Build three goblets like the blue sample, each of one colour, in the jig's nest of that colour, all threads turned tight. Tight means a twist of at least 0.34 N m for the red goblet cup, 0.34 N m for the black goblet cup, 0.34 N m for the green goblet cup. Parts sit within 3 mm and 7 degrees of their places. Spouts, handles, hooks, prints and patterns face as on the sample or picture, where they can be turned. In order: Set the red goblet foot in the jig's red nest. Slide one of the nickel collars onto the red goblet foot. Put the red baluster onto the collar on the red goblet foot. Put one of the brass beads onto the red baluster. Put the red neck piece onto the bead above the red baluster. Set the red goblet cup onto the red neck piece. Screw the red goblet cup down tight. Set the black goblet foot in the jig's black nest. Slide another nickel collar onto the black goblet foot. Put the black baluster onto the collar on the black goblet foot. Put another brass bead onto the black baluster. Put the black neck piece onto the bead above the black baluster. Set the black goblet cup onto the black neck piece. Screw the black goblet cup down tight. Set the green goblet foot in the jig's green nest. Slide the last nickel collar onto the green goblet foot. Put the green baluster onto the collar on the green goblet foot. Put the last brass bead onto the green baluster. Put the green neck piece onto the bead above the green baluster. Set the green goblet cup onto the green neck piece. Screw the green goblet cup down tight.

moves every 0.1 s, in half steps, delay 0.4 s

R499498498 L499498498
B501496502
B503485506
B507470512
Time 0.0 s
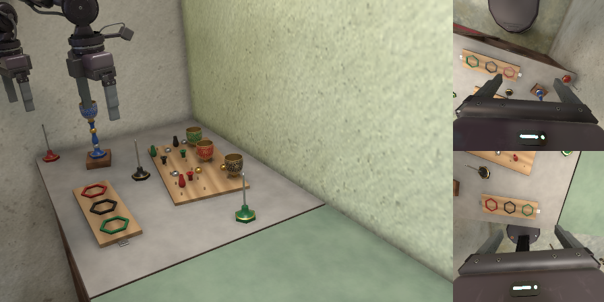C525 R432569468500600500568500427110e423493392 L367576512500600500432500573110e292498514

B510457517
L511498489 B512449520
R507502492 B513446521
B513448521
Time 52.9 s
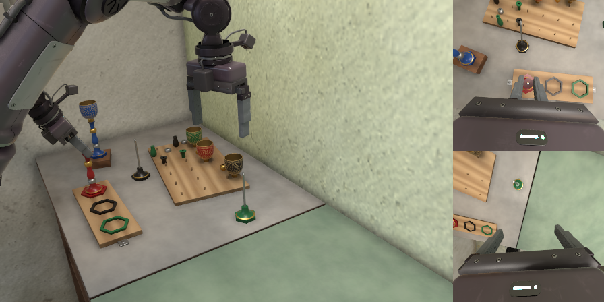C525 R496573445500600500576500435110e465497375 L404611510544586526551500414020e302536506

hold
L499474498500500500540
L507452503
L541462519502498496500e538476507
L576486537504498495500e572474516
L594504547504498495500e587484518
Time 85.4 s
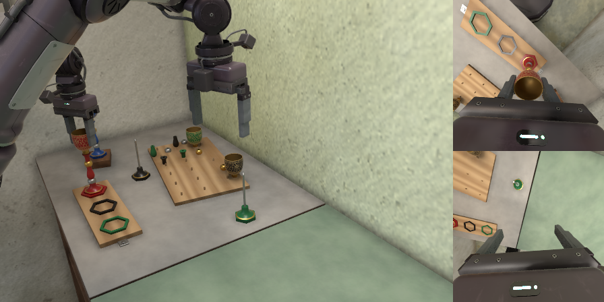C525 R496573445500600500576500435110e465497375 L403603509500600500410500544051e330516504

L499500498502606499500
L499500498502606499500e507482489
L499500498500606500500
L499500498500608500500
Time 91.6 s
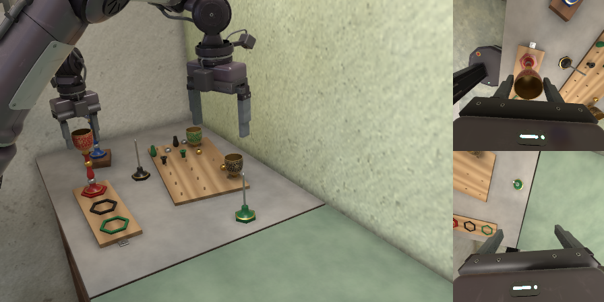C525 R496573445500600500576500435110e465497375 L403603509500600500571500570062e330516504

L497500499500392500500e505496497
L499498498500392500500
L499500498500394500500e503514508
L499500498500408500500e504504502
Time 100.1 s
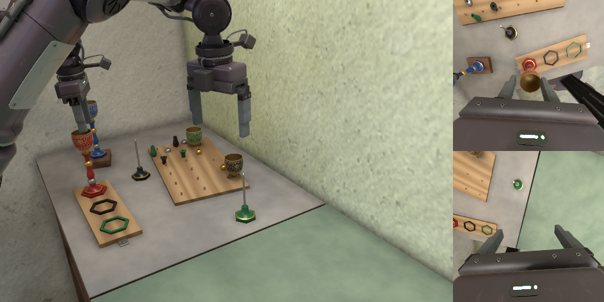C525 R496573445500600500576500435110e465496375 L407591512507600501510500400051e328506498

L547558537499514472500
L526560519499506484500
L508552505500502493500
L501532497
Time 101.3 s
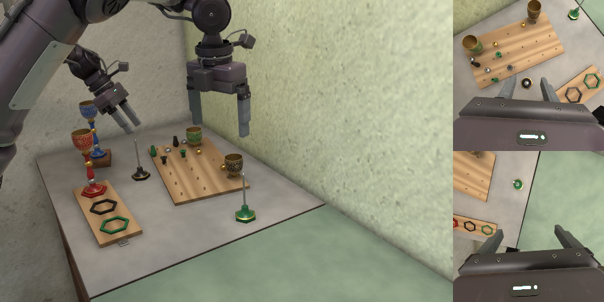C525 R496573445500600500576500435110e465497375 L432604534551586492485500401051e327526508

L499576498
L501566497
L499554498
L499540498
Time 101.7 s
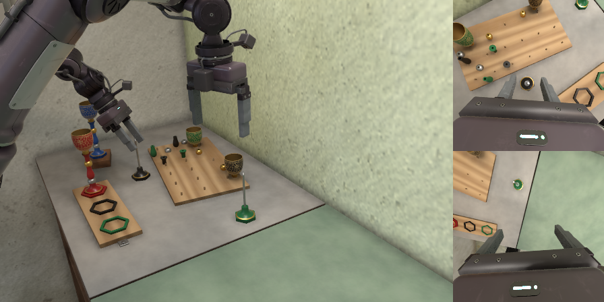C525 R496573445500600500576500435110e465497375 L432617534551586492485500401051e329533510

L499528498
L499512498
hold
L499498498
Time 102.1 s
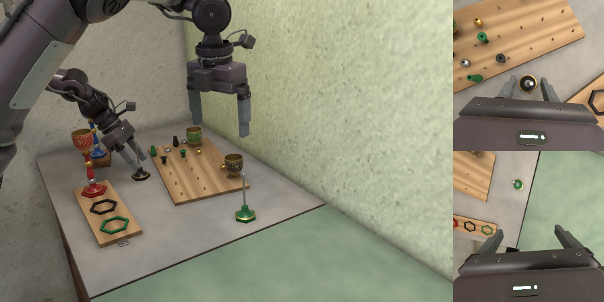C525 R496573445500600500576500435110e465497375 L432634534551586492485500401051e332541512

hold
L499498498500500500460
hold
hold
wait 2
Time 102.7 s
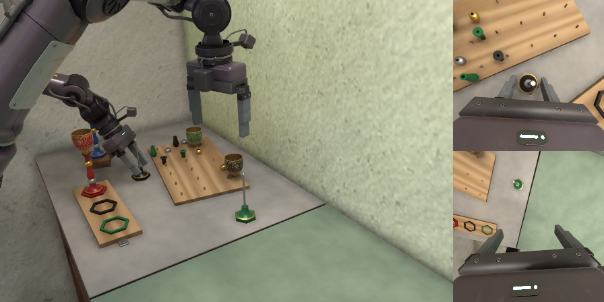C525 R496573445500600500576500435110e465497375 L432636534551586492485500401051e333543512

hold
hold
hold
hold
hold
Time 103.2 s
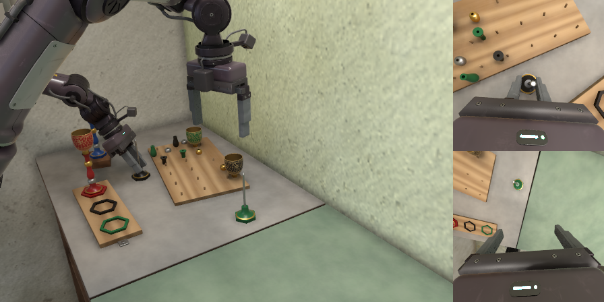C525 R496573445500600500576500435110e465497375 L432636534551586492485500401021e333543512

L499474498
L499448498
L499420498
L496402498
L497394492
L497394488500498500500e490452488
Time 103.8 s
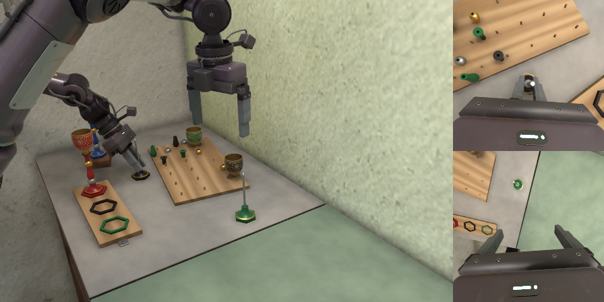C525 R496573445500600500576500435110e465497375 L432635534551586492485500401016e332542512

L493396481500496500500e484454486
L490398473500494500500e481460486
L486406459500490500500e477466486
L481416443500488500500e470470486
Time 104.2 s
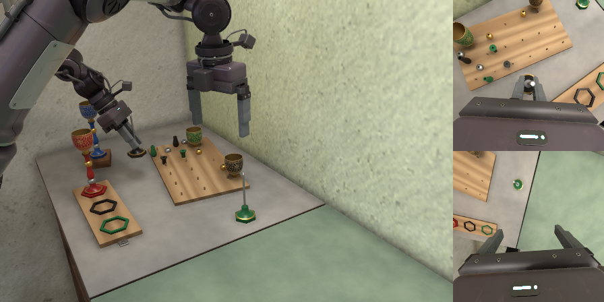C525 R496573445500600500576500435110e465497375 L432615534551586492485500401016e328533510

L475436426500484500500e465478486
L472456414498480501500e466488488
L469482406498478501500e471496492
L469506406500478500500e478500495
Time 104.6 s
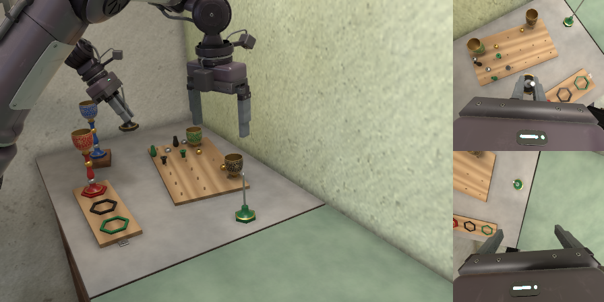C525 R496573445500600500576500435110e465497375 L430593528551586495490501400016e322524507

L472530414499482498500e487504499
L475550426500484500500
L479558445500488500500
L485558462498492501500
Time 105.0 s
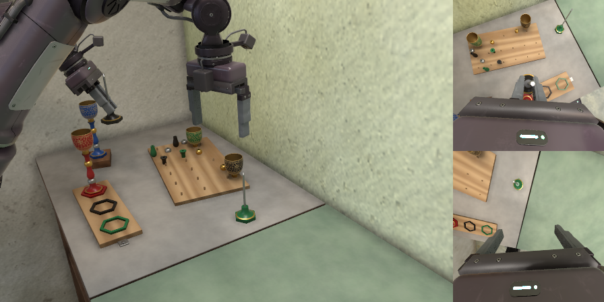C525 R496573445500600500576500435110e465497375 L424583510551586503505500400016e313520504

L490556473498494501500
L493558478500496500500
L495560484
L495560489500498500500e519522512
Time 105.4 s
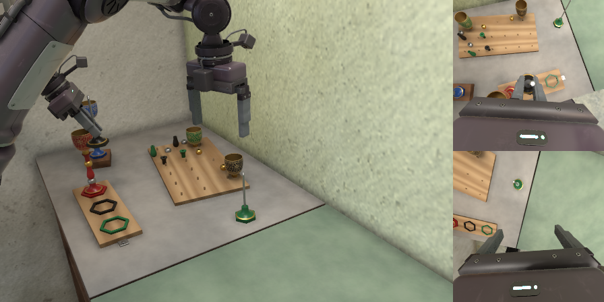C525 R496573445500600500576500435110e465497375 L419593494551586510517501402016e312522505

L495560492e518520510
L496562493e516524511
L498562497e521528511
L497560499e518528510
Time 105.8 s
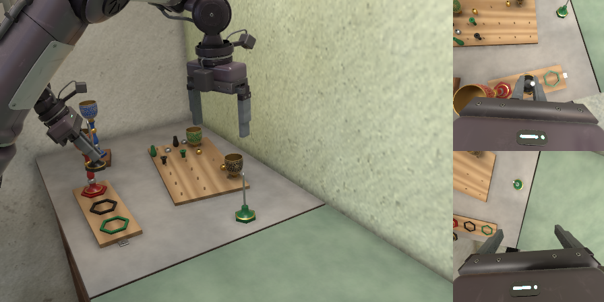C525 R496573445500600500576500435110e465497375 L417606489550586511521500402016e315526507

L497554499e517530508
L499544498e511524507
L499524498e509512504
hold
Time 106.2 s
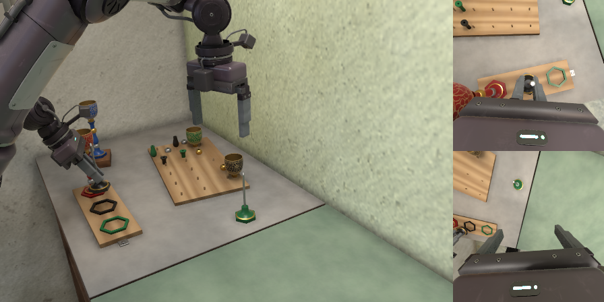C525 R496573445500600500576500435110e465497375 L417621488550586511521500402016e319532509

hold
L497498499500498500500
L497498499
hold
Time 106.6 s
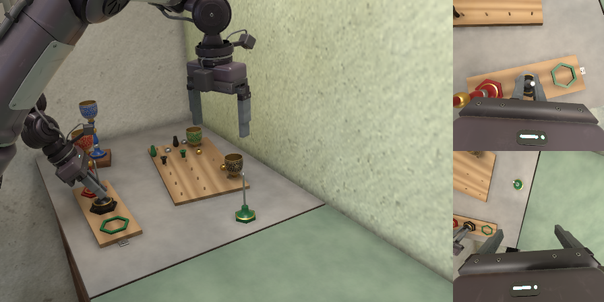C525 R496573445500600500576500435110e465497375 L417630488550586511521500402016e322536511

hold
L499498498
L499500498
L499506498
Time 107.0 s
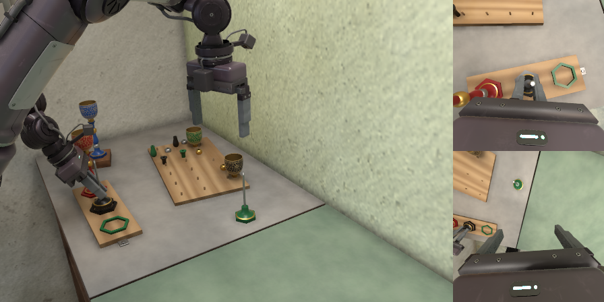C525 R496573445500600500576500435110e465497375 L417631488550586511522500402016e322536511

L499510498
L499508498
L499506498
hold
L497500499
hold
